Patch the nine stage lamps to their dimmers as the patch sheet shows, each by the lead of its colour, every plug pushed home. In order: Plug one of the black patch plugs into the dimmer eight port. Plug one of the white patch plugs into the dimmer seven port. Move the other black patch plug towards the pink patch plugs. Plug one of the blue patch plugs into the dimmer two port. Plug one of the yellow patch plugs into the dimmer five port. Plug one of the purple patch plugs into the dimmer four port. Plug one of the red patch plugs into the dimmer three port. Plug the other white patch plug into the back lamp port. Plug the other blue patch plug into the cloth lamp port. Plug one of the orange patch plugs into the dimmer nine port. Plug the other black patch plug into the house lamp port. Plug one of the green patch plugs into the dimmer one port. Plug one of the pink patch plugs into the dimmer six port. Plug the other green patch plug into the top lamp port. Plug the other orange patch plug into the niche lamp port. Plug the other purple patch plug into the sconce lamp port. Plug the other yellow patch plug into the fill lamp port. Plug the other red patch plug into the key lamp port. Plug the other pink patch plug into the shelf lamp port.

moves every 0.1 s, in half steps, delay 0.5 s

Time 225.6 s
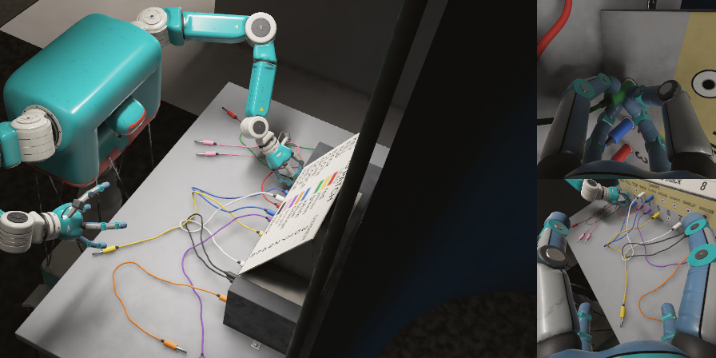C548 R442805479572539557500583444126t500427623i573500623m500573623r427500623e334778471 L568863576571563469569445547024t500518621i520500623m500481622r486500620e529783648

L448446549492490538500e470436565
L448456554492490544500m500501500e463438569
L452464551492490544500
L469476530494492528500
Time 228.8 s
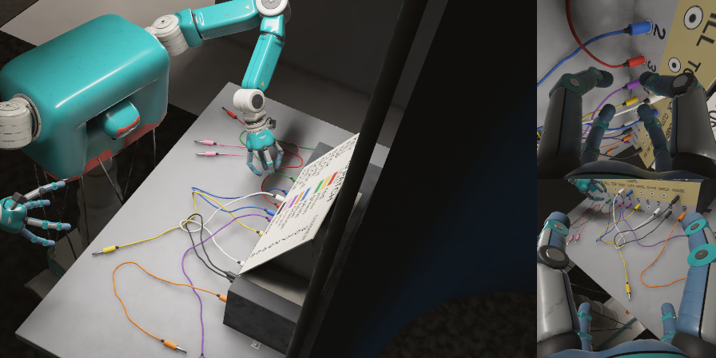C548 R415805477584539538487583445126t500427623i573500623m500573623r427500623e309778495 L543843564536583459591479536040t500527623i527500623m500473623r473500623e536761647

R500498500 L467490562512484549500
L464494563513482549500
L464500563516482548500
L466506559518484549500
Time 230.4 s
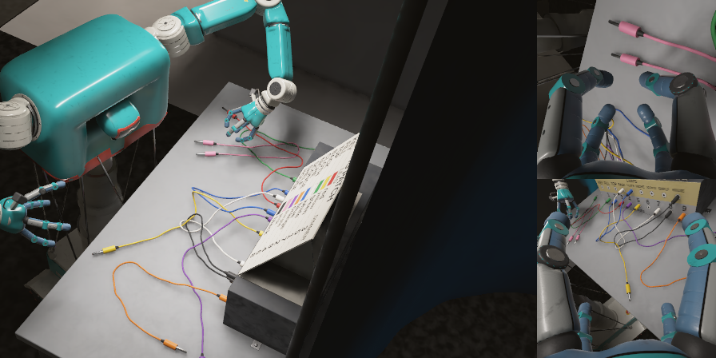C548 R415805477584539538487583445126t500427623i573500623m500573623r427500623e308779495 L516855609439578489543544579040t500527623i527500623m500473623r473500623e533771671

L436528481500504500500
L433546480
L448556484500502500500
L466552492e519526462
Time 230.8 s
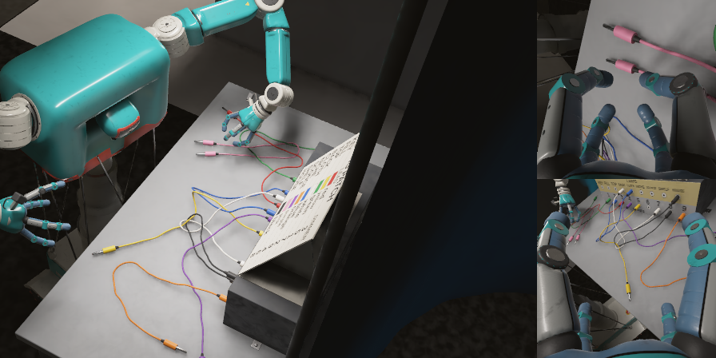C548 R414805477584539538487583445126t500427623i573500623m500573623r427500623e308778495 L516858609439579489543544579040t500527623i527500623m500473623r473500623e533772670

L484538497e512518472
L494520499
hold
hold
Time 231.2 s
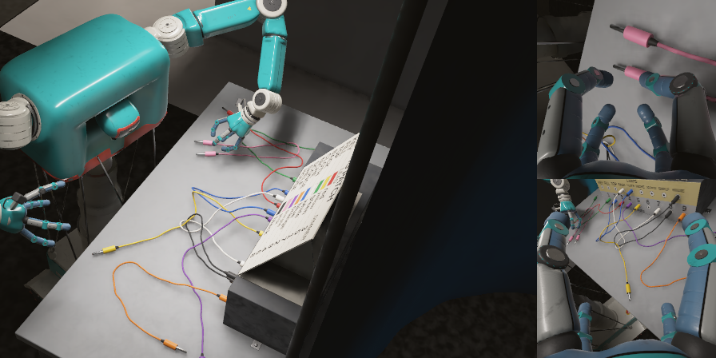C548 R414805477584539538487583445126t500427623i573500623m500573623r427500623e309778495 L504866605439579491544543578040t500527623i527500623m500473623r473500623e537777664

hold
L498500499t500497501i496500500m500504500r504500500
L496500498500502500500t500489500i488500500m500512500r511500500
L496500498t500489500i488500500r511500500
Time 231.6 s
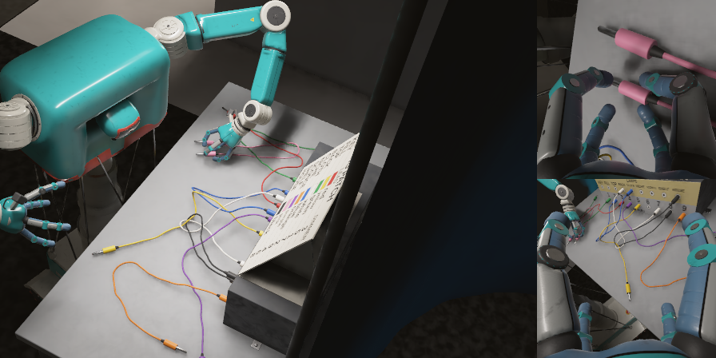C548 R414805477584539538487582445126t500427623i573500623m500573623r427500623e308778495 L501873604439579491545544578039t500525623i527500623m500473623r474500623e539779660

L498500499t500490500i488500500m500512500r511500500
Lt500495497i492500495m500508495r509500495
Lt500489493i485500490m500514490r518500489
Lt500484489i482500486m500518486r524500484
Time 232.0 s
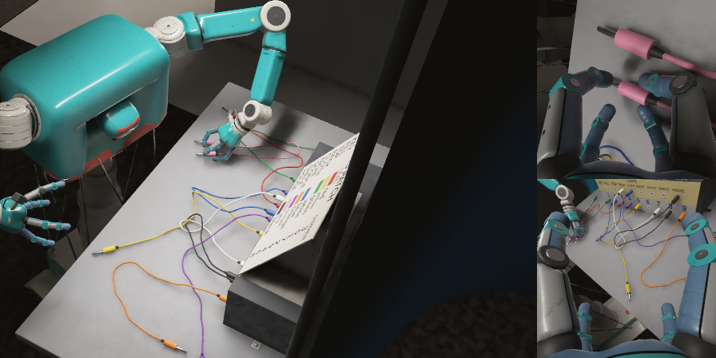C548 R414805477584539538487583445126t500427623i573500623m500573623r427500623e308778495 L500873604439579491545543578031t500521623i524500623m500477623r477500623e539780659

Li487500491m500513491r523500486
Lt500485491m500510494r522500487
Li491500495
hold
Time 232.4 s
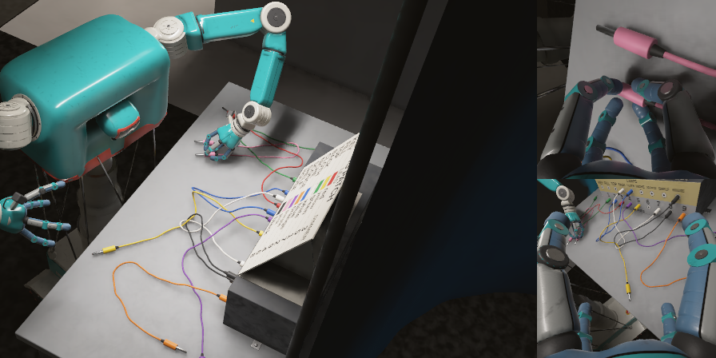C548 R414805477584539538487583445126t500427623i573500623m500573623r427500623e309778495 L500874604439579492545544578015t500516623i512500621m500489621r482500624e539780659

hold
L506472496
L515444491
L521422483
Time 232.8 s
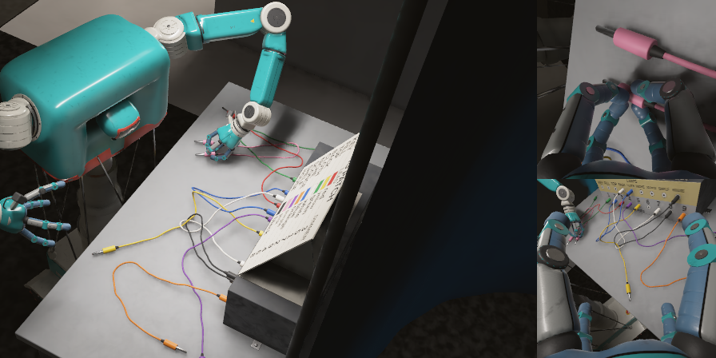C548 R414805477584539538487583445126t500427623i573500623m500573623r427500623e309778495 L500874604439579492545544578009t500515622i506500616m500493617r483500622e539780659

L525410474500498500500e486456511
L524408465500484500500
L524416460500466500500
L520426459499454502500
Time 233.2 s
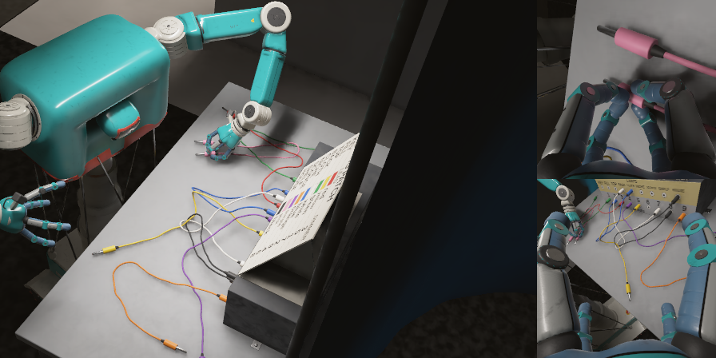C548 R415805477584539538487583445126t500427623i573500623m500573623r427500623e309778495 L502868603439579492546543578009t500515622i505500616m500493617r483500622e538777661

L518432453499450502500
L515442450499446502500
L514452447499444502500e485474509
L514460447500442500500
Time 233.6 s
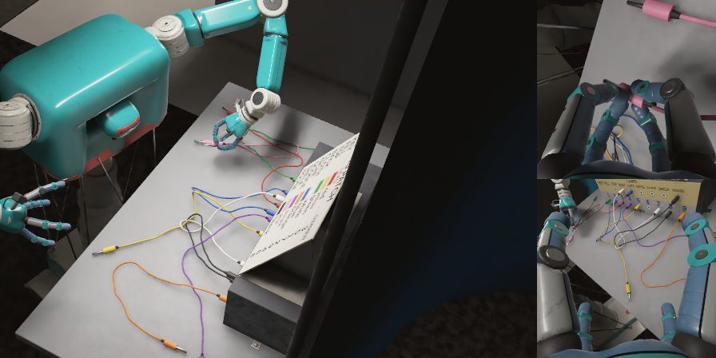C548 R414805477584539538487583445126t500427623i573500623m500573623r427500623e309778495 L506852597440579487539543581009t500515622i505500616m500493617r483500622e534769665

L510466446500442500500
L508472447498442499500
L508478447498444499500
L507484453500448500500e498462464
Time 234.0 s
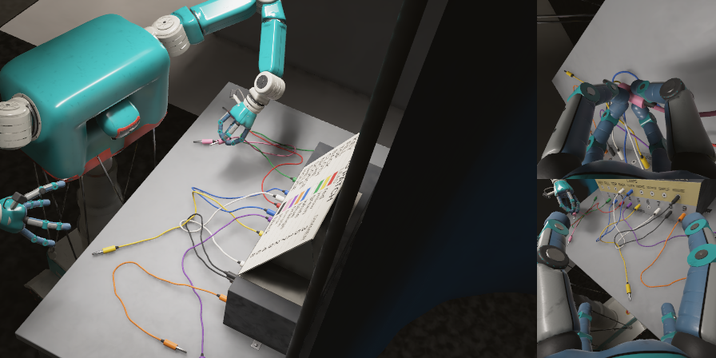C548 R414805477584539538487583445126t500427623i573500623m500573623r427500623e309778495 L510839586449578464505544590009t500515622i505500616m500493617r483500622e531764670

L506488457500454500500e494448449
L504490460497460501500e479422428
L502492470497470501500e471418422
L501492483500478500500e473440441
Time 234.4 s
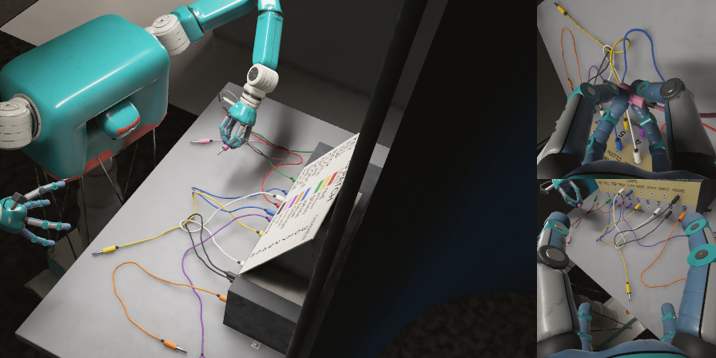C548 R414805477584539538487582445126t500427623i573500623m500573623r427500623e309778495 L513832573471578444463545581009t500515622i505500616m500493617r483500622e529757667

L500496489502484501500e489476469
L501498487500484500500e508508492
L503498484500482500500e522530510
L503494484498482499500e523536512
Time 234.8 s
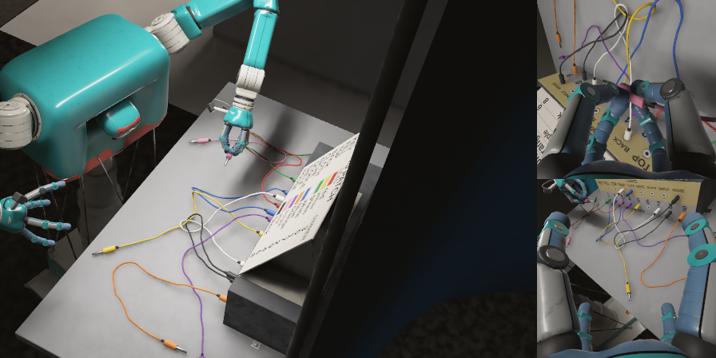C548 R415805477584539538487582445126t500427623i573500623m500573623r427500623e309778495 L514831565486577438443545569009t500515622i505500616m500493617r483500622e525743653

L504494486500484500500e521532507
L504496476500476500500e524534489
L506500457498458499500e527536457
L505504443498446499500
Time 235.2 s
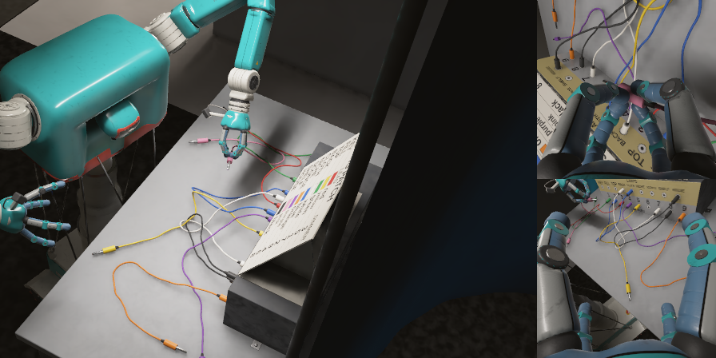C548 R414805477584539538487583445126t500427623i573500623m500573623r427500623e309778495 L515831561495577437434545560009t500515622i505500616m500493617r483500622e526743650

L503504438498440499500
L503508438498440499500
L506514437496442498500
L506520435498442499500e482518376
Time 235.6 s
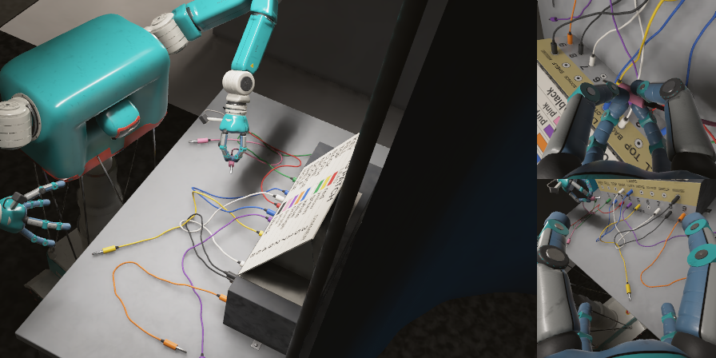C548 R414805477584539538487582445126t500427623i573500623m500573623r427500623e309778495 L516831557505577437426545549009t500515622i505500616m500493617r483500622e531750646

L506526435498442499500e471520376
L508530436499442497500e466532383
L510538437499444497500e462544392
L513548436498456499500
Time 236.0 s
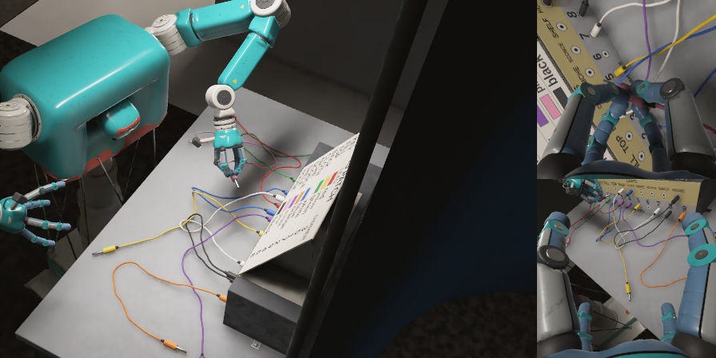C548 R414805477584539538487582445126t500427623i573500623m500573623r427500623e309778495 L517833543532576444412546513009t500515622i505500616m500493617r483500622e533755623

L516558433500472500500
L520568439500486500500
L521576450e482568457
L521570466e485556469
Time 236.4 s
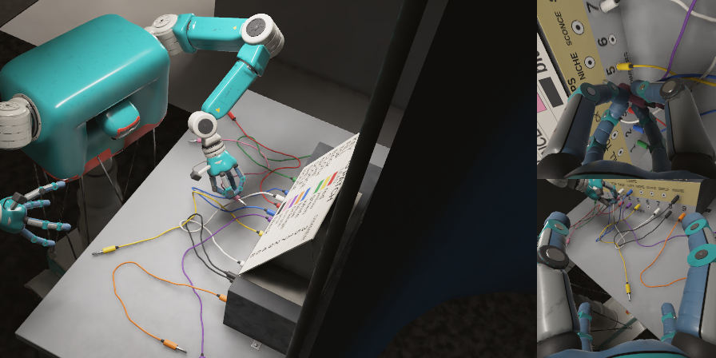C548 R414805477584539538487582445126t500427623i573500623m500573623r427500623e309778495 L520840530553576462415547475009t500515622i505500616m500493617r483500622e525762598

L518554479
L513534490
L505514498
hold
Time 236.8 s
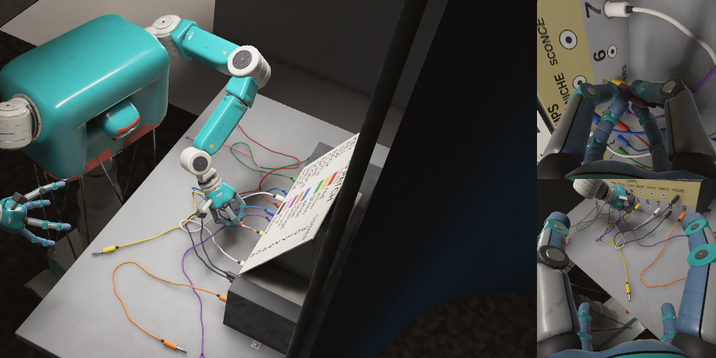C548 R415805477584539538487582445126t500427623i573500623m500573623r427500623e309778495 L524856515559576473422546459008t500515622i505500616m500493617r483500622e520777584

hold
hold
hold
L500496500
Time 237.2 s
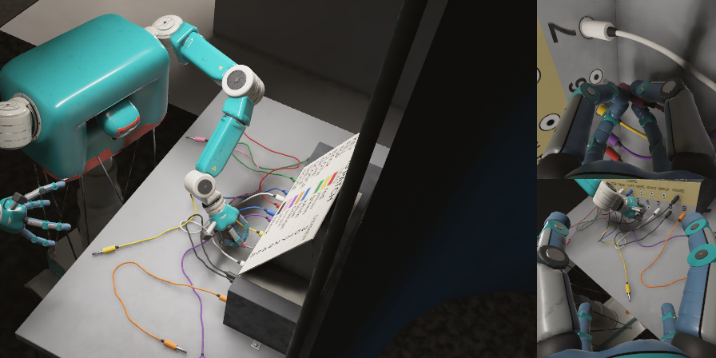C548 R415805477584539538487583445126t500427623i573500623m500573623r427500623e309778495 L527865512559576472421546459008t500515622i505500617m500493617r483500622e519784582

hold
L504496500499500497500
L511494500
L515494500499502497500
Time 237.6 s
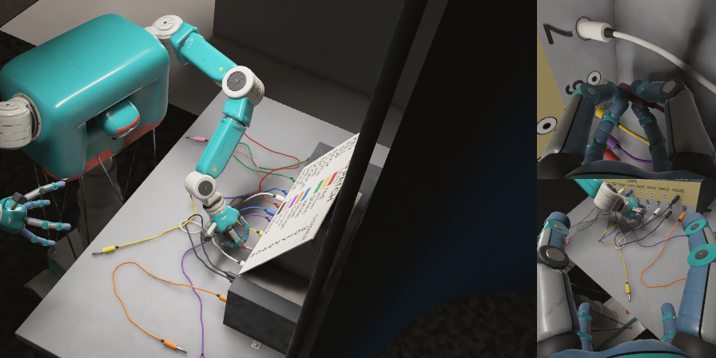C548 R415805477584539538487583445126t500427623i573500623m500573623r427500623e309778495 L527865512559576472421546459008t500515622i505500617m500493617r483500622e519784582

L514494497
L510496498
L508496497
L506496496
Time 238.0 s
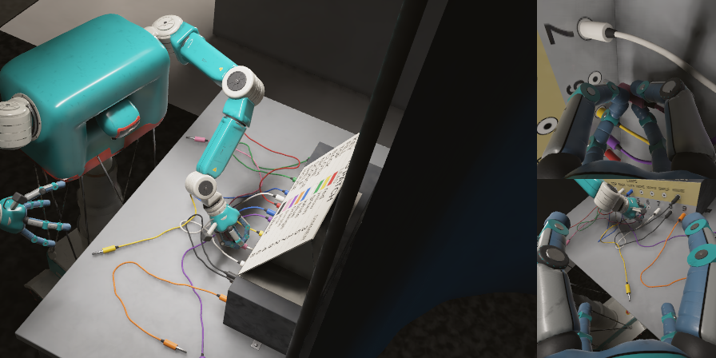C548 R415805477584539538487583445126t500427623i573500623m500573623r427500623e309778495 L528865512560575471422547459008t500515622i505500617m500493617r483500622e519784582

L506496496
L505498498
hold
Lt500487492r523500486
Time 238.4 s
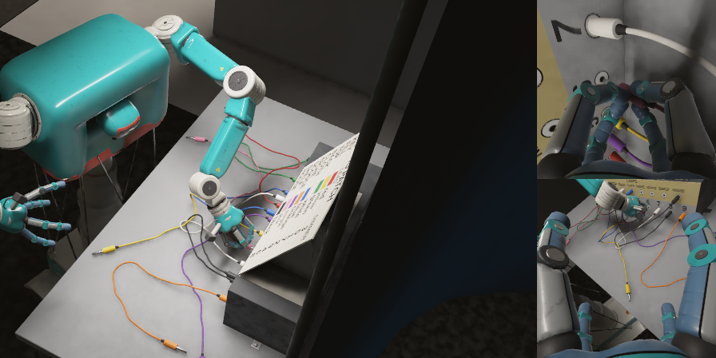C548 R415805477584539538487583445126t500427623i573500623m500573623r427500623e309778495 L531865511560574471422547460008t500515622i505500617m500493617r483500622e520784583

hold
hold
L508496497t500483490i487500491m500514490r527500482
L516496494t500482489i486500489m500515489r528500480
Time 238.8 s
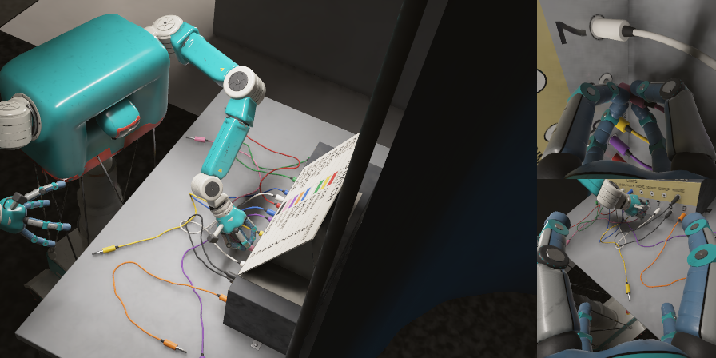C548 R415805477584539538487583445126t500427623i573500623m500573623r427500623e309778495 L532865510560574471422547460008t500515622i505500616m500493617r483500622e520785583

L522496490m500516489r529500480
L529496489
L532498488
L533498488
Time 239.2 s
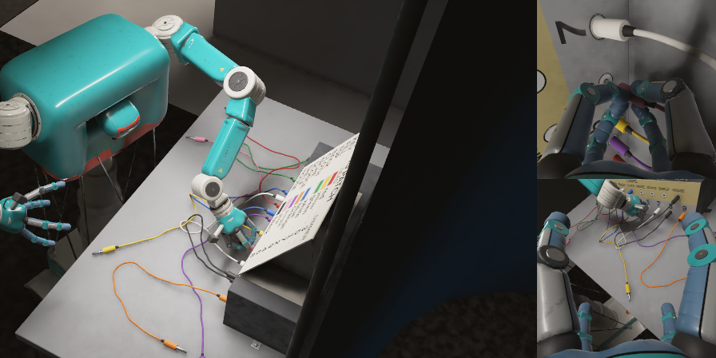C548 R415805477584539538487583445126t500427623i573500623m500573623r427500623e309778495 L532865510560574471422547460009t500515622i505500616m500494617r483500622e520785583

L533498490
L526498491
hold
L519500495499498497500t500481488r528500481
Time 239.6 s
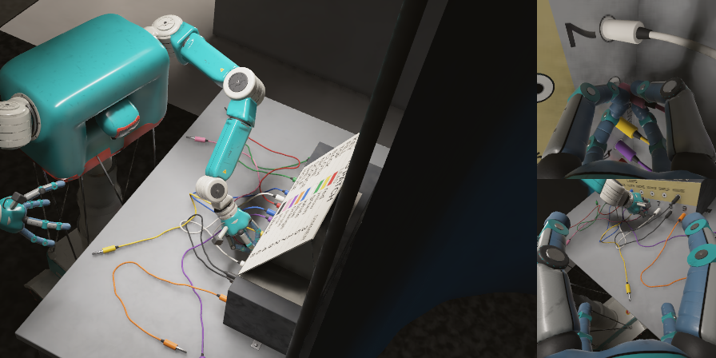C548 R414805478584539538487582445126t500427623i573500623m500573623r427500623e309778495 L536864508560575471421547460008t500515622i505500616m500494616r483500622e520786583

Le497500497
hold
hold
L512500498t500486492i489500493m500512492r522500487
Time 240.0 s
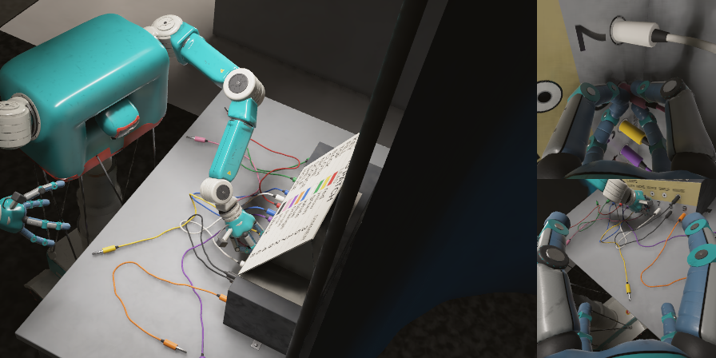C548 R414804478584539538487582445126t500427623i573500623m500573623r427500623e309778495 L538864507559575471421547460008t500515621i505500616m500494616r483500622e520787583

L503498503t500495498i496500498m500504498r508500497
L498494506t500501500i501500500m500499500r499500500
L491486507t500502500i502500500m500498500r498500500
L477470512t500502500i503500500m500497500r497500500
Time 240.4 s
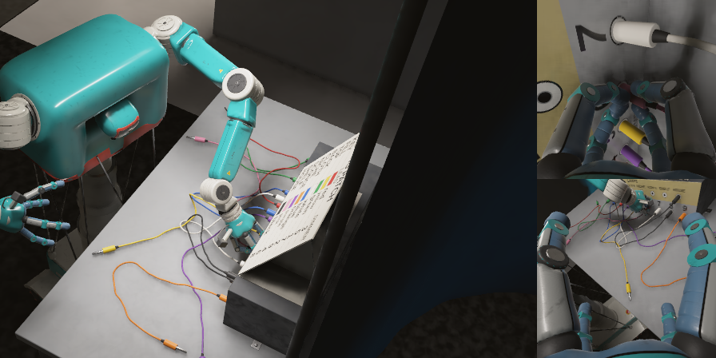C548 R414804478584539538487582445126t500427623i573500623m500573623r427500623e309779495 L538864507560575471421547460008t500515621i505500616m500494616r483500622e519787583

L463454521t500503500i503500500m500497500r497500500e499454506
L455444533t500507500i512500503m500489503r494500500e504444515
L451442547t500507501i514500505m500487505r494500501e509444524
L461442566i514500505m500487505e516440538
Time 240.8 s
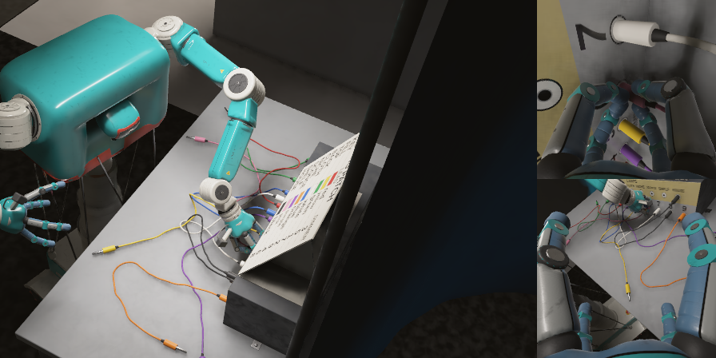C548 R415805477584539538487583445126t500427623i573500623m500573623r427500623e309779495 L538864508560574471422547459012t500517622i507500617m500492617r481500623e520785583

L473444582502500501500m500491503e529452554
L490454589512506498500t500501500i506500502e536468563
L504464587522514494500t500501500m500497501r499500500
L511472581532522492500
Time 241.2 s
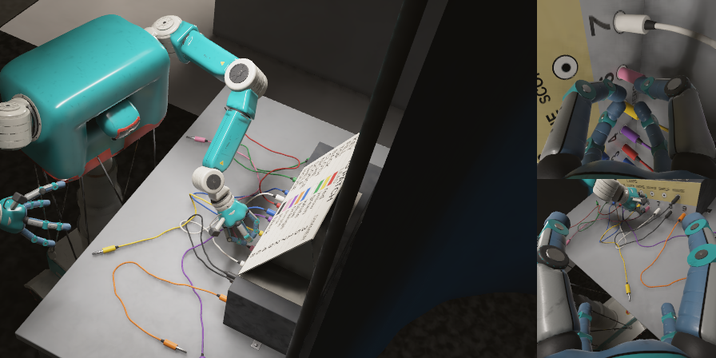C548 R414805477584539538487583445126t500427623i573500623m500573623r427500623e309778495 L530855513560574471422548459024t500523622i514500618m500486619r477500622e521775586

L513476575541528491500
L517480571545530491500m500499500
L521484568545530491500
L522488566546532494500e498466534
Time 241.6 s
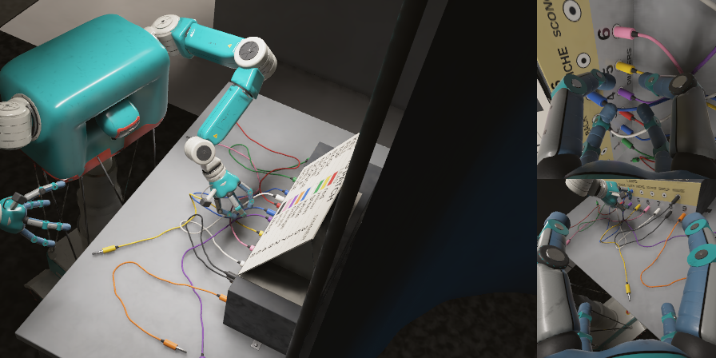C548 R415805477584539538487583445126t500427623i573500623m500573623r427500623e309778495 L525845531560575472421550464038t500526623i525500623m500475623r474500623e527766599

L524490565545532496500e498468534
L526492561545532496500
L526494561546534498500
L527498559548534501500
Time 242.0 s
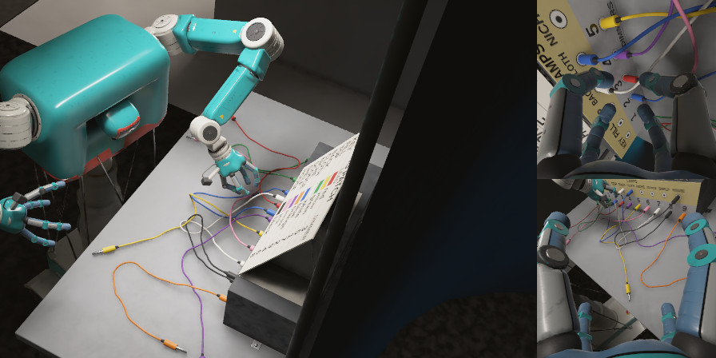C548 R415805477584539538487583445126t500427623i573500623m500573623r427500623e309778495 L529840547561577482421562498040t500526623i526500623m500474623r473500623e529758608

L527498558548532501500
L528500556548534501500
L529502554547534503500e499488522
L531504555546534505500e497490516
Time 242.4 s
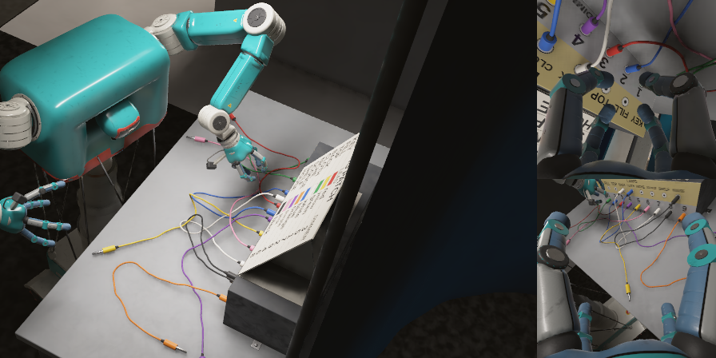C548 R415805477584539538487583445126t500427623i573500623m500573623r427500623e309778495 L535839562561579496430557542040t500526623i526500623m500473623r473500623e529753615

L532506553545532506500e508506523
L531510550547532507500e517520527
L533514549546532509500e520528528
L532516547545532511500e517528525
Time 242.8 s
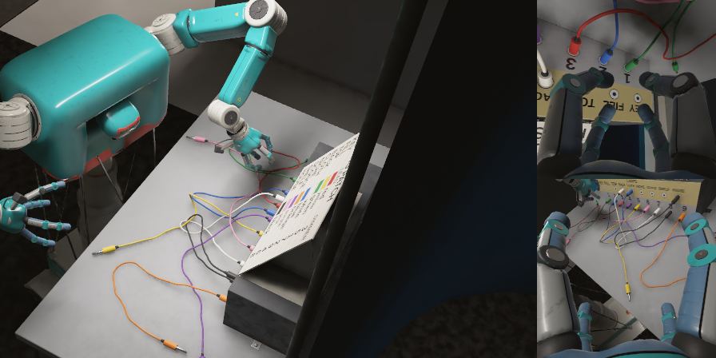C548 R415805477584539538487583445126t500427623i573500623m500573623r427500623e309778495 L542840575561579508444536575040t500526623i526500623m500473623r473500623e530750621

L533518545545532511500e518532523
L534524543546532514500e517534516
L534528541546532515500e518538514
L537536536544530515500e517544505
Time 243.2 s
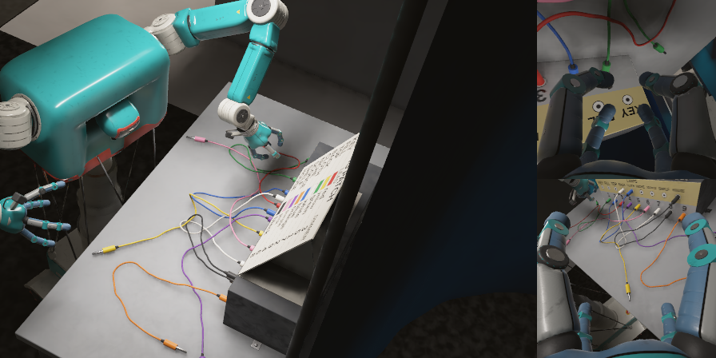C548 R415805477584539538487583445126t500427623i573500623m500573623r427500623e309778495 L548842585561577519462508592040t500526623i526500623m500473623r473500623e532753627

L535540530540528513500e516546503
L528544521526518509500e517548507
L523538512511508505500
L513522506
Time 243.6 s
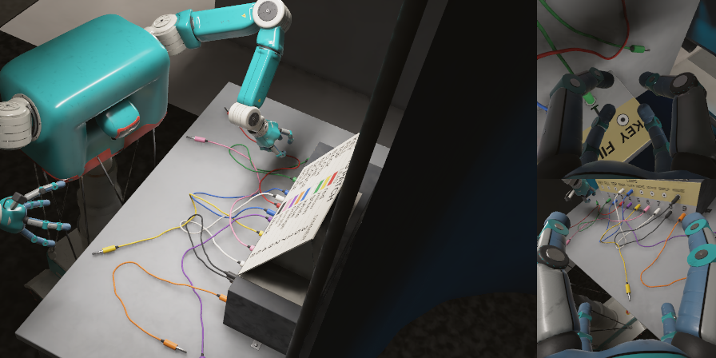C548 R415805477584539538487583445126t500427623i573500623m500573623r427500623e309778495 L557848595559574532488469594040t500526623i526500623m500473623r473500623e536760631

L504506502
hold
hold
L527500514
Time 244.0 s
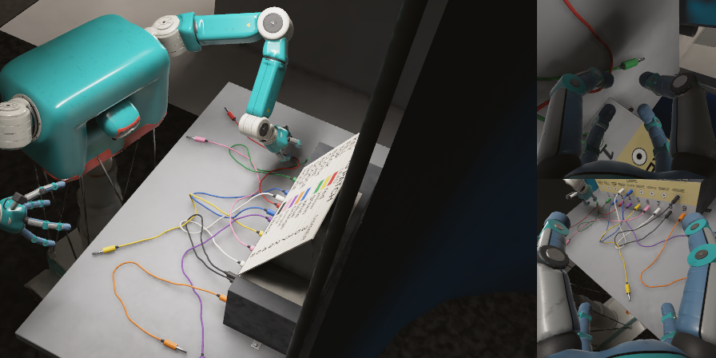C548 R415805477584539538487583445126t500427623i573500623m500573623r427500623e309778495 L563857600559571538503450587040t500526623i526500623m500473623r473500623e539770632

L557504525
L571514533e506518537
L571526533e508536532
L556538526
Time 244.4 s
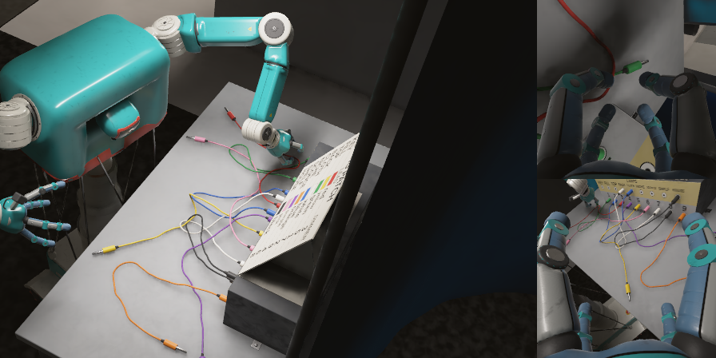C548 R415805477584539538487583445126t500427623i573500623m500573623r427500623e309778495 L564859600559571538504450587040t500526623i526500623m500473623r473500623e540771631

L538546519
L519542511
L508532506
L501516503
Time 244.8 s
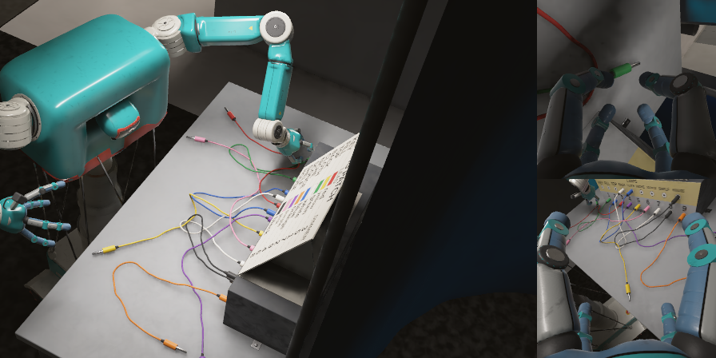C548 R415805477584539538487583445126t500427623i573500623m500573623r427500623e309778495 L578863606559571538504450587040t500526623i526500623m500473623r473500623e541775638

hold
L499500502500502500500
Li502500501
Lm500498501
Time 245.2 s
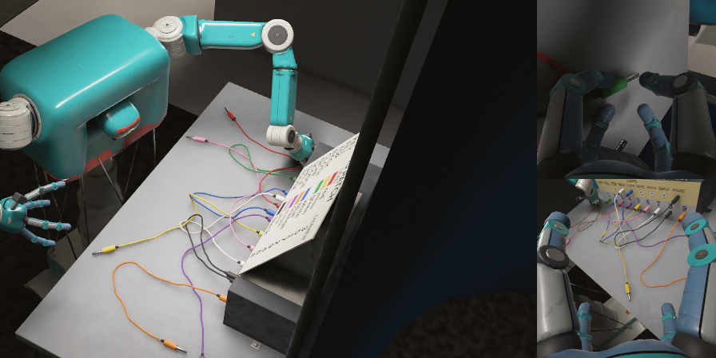C548 R415805477584539538487583445126t500427623i573500623m500573623r427500623e309778495 L584872609559571538504450586040t500526623i526500623m500473623r473500623e542782637

Lt500496500i497500501m500502501r504500500
Lt500488500i489500501m500510501r512500500
L497500503i488500500m500511500r512500500
Lt500491500m500509500r510500500
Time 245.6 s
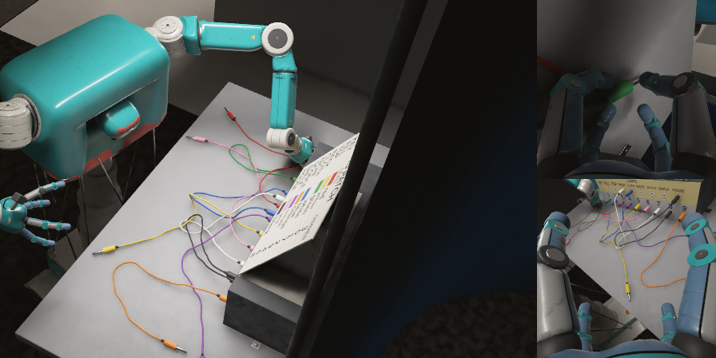C548 R414805477584539538487583445126t500427623i573500623m500573623r427500623e309778495 L584873609560571538504450587038t500526623i525500623m500475623r473500623e542782637

Lt500497498i493500496m500507497r506500497
Lt500493495i485500491m500515491r512500492
L500498500t500489491i476500484m500523484r519500486
Lt500489493i476500485m500524485
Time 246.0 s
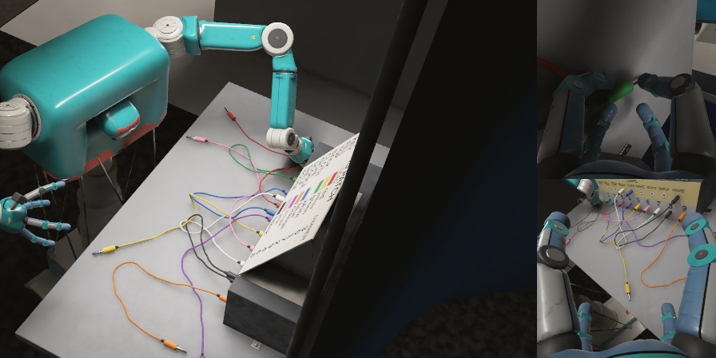C548 R415805477584539538487583445126t500427623i573500623m500573623r427500623e309778495 L584873609560571538505450587027t500519623i520500624m500479624r479500624e542783637

Lt500494496m500523486r510500493
Lr508500495
hold
hold
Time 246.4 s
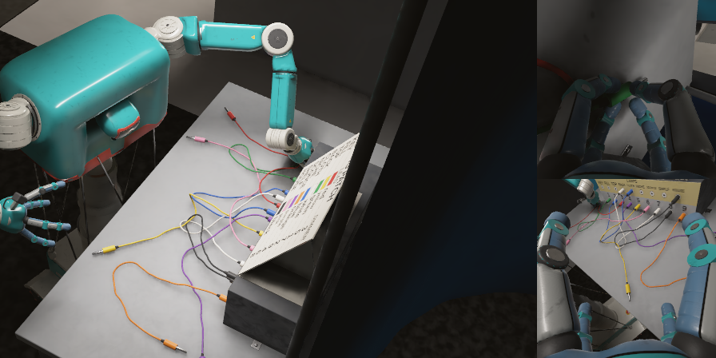C548 R415805477584539538487583445126t500427623i573500623m500573623r427500623e309778495 L584873609560571538504450587015t500511620i516500623m500483623r491500619e542783637

Lr508500495
hold
hold
hold
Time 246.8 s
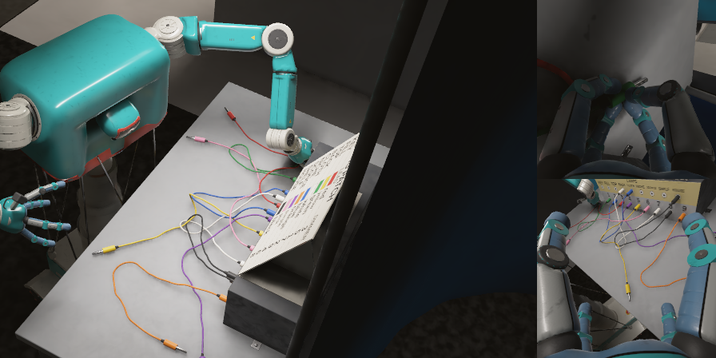C548 R415805477584539538487583445126t500427623i573500623m500573623r427500623e309778495 L584873609560571538504450587010t500507617i516500623m500484622r495500616e542783637

hold
hold
hold
L498472499
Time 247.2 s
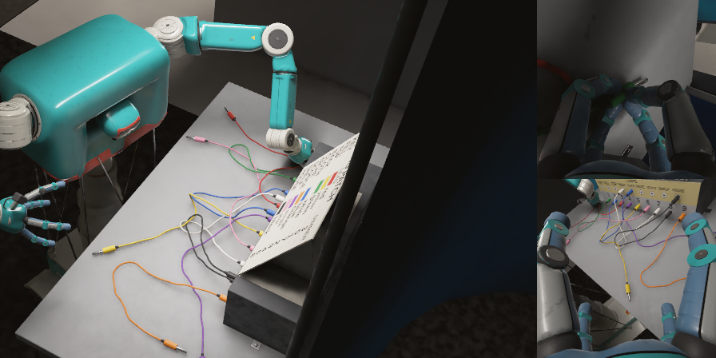C548 R415805477584539538487583445126t500427623i573500623m500573623r427500623e309778495 L584873609560571538504450587010t500507617i516500623m500484622r495500616e542783637

L494446498
L487422490500504500500
L479412482500508500500
L471408472500516500500e486442518
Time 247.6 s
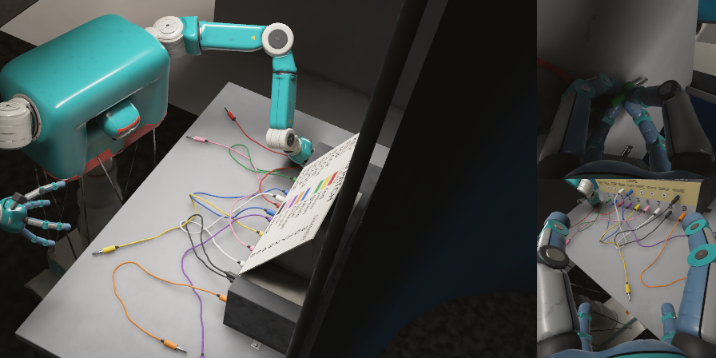C548 R415805477584539538487583445126t500427623i573500623m500573623r427500623e309778495 L584873609560571538504450587010t500507617i516500623m500484622r495500616e542783637

L460414465500524500500e484442517
L453422458500532500500e483450514
L449434452500536500500
L446444448500538500500
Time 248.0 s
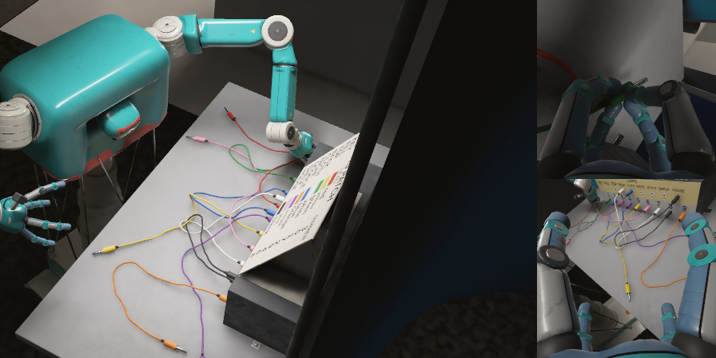C548 R415805477584539538487583445126t500427623i573500623m500573623r427500623e309778495 L582861607561571536506450586010t500507617i516500623m500484622r495500616e541774642

L445452446500540500500
L444462443500542500500
L444470439501542498500
L445480435500544500500e495482476
